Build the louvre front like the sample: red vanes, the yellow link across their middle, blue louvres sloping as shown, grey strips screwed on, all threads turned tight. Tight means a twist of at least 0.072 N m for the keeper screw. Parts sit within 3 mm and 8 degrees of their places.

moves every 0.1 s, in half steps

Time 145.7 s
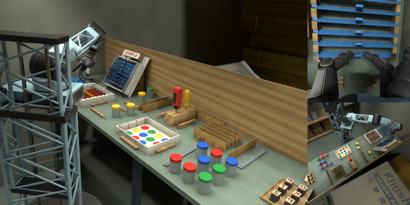C521 R355655761467592481436493576031t500472676i530624657m500525678r470625657e406552668

hold
R500500500
hold
Rt500501500m500499500
Rt500504500m500496500
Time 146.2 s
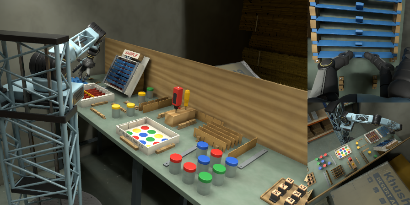C521 R356656761467592481436493577030t500472676i530624657m500525678r470625657e406552668

hold
Rt500504500m500496500
Rt500504500m500496500
Rt500504500m500496500
Rt500504500m500496500
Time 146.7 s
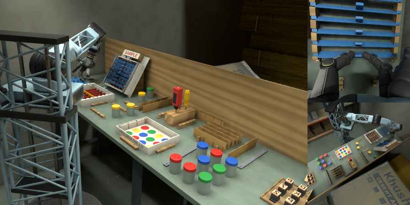C521 R356656761467592481436493577020t500477676i530624657m500520678r470625657e406552668

Rt500501500m500497499
Rt500504498i500495504m500492497r500497503
Rt500508497i500493506m500486495r500493506
Ri500493506m500486495r500491508
Rt500509497i500492506m500486495r500492506
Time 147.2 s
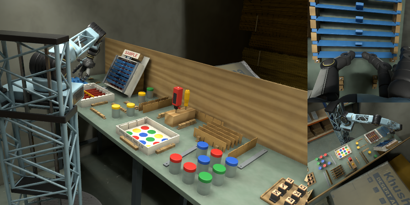C521 R356656761467592481436493577017t500478675i530618663m500518678r470618663e406552668

Ri500492506r500492506
Ri500492506r500492506
Ri500492505r500492505
R500496500i500492505r500493505
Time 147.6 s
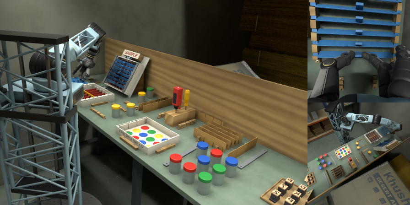C521 R355656761467592481436493577017t500478675i530608670m500518678r470608670e406552668

R500486500i500492505r500496502
R500470500i500492504r500496502
R500448498r500500499
R504430496
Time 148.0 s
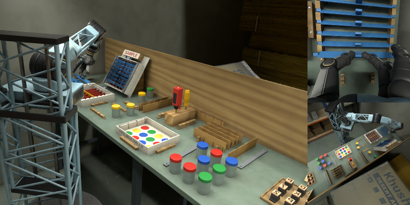C521 R355648760467592481436493577017t500478675i530599674m500518678r470600675e406549667

R518422476i500496502
R534428457
R550454435
R559484420
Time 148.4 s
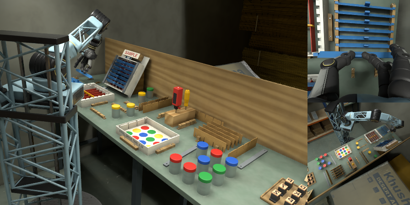C521 R363636750467593482436493577017t500478675i530596676m500518678r470601674e414532660

R564500414e577440445
R566498414
R566498414
R564500414
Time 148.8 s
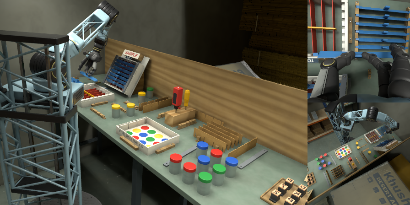C521 R377636732467593482436492577017t500478675i530595676m500518678r470601674e429519647

R564500414
R567500416
R567500416
R564500414
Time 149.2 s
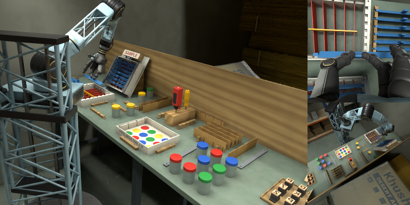C521 R391636713467593482436492577017t500478675i530595676m500518678r470601674e440509634

R565500416
R561502418498500500500e543474442
R550512433e538488456
R538522452e526498476
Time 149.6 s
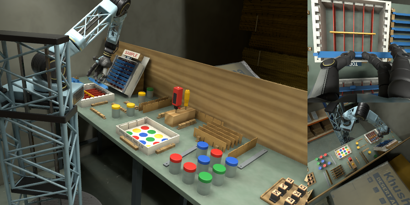C521 R403638697466592482437492577017t500478675i530595676m500518678r470601674e448503621

R520530476498500500500
R505528491
R500518500
hold
